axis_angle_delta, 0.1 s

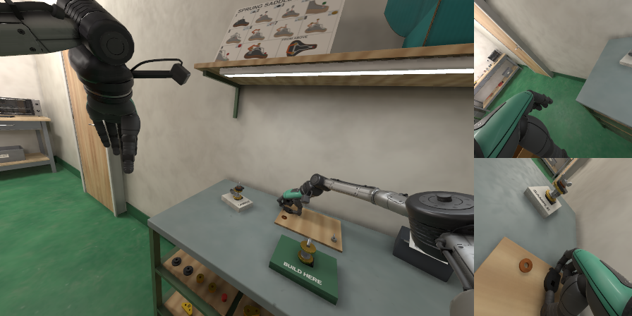R 573 -621 868, 6 -20 -98, 96 29 0, 21, tips 17 21 107, 17 72 107, 6 44 68, -9 40 60, -21 40 54. L 563 -28 1164, 0 0 -100, -100 0 0, 96, tips 15 12 123, 21 -106 124, 4 -106 125, -13 -107 122, -28 -104 102. Base. Camera 172 -48 1280, 81 -52 -27, -51 -85 10

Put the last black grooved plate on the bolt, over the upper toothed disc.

right position: 0.0 0.0 -0.1; gripper: 0.7; thumb: 0.1 2.2 -0.8; index: 0.4 -2.1 -1.0; middle: 0.0 0.0 -0.3; ring: 0.0 0.1 -0.3; little: 0.0 0.1 -0.2
left position: 0.0 0.0 0.0
base: 0.0 0.0 0.0
